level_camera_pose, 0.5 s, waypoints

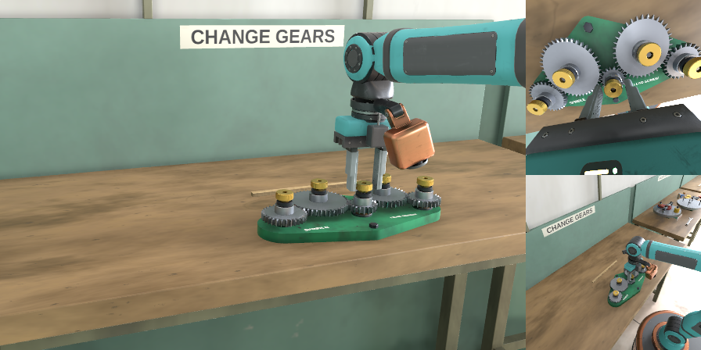R 190 330 1005, 0 100 -1, 96 0 28, 40. Base. Camera 408, 1 30 95, 100 -2 0
R548583501500600499596500528040 B500500500

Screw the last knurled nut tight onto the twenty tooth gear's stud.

R548583501500600499599500489000
